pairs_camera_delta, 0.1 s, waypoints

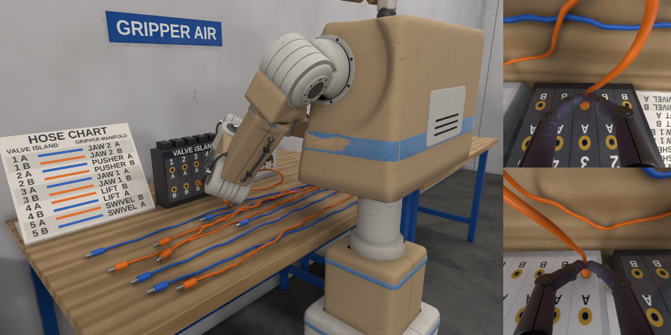R -23 12 1267, -31 73 61, -77 18 -61, 2, tips 0 -12 147, 0 6 148. L -146 49 1130, -41 69 60, -66 22 -71, 0, tips 0 7 147, 0 -10 147. Base. Camera 416, -3 -96 -27

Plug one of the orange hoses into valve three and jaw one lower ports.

R: position x=+2 y=+1 z=-4 rotation rx=+0.1 ry=+0.0 rz=+0.1 grip=-2 thumb thumb_x=+0 thumb_y=+8 thumb_z=-3 index index_x=+0 index_y=-11 index_z=-5 | L: position x=+0 y=+0 z=+0 rotation rx=-0.4 ry=+0.0 rz=+0.0 grip=-1 thumb thumb_x=+0 thumb_y=-12 thumb_z=-5 index index_x=+0 index_y=+17 index_z=-7 | base forward=+0 left=+0 turn_left=+0.0
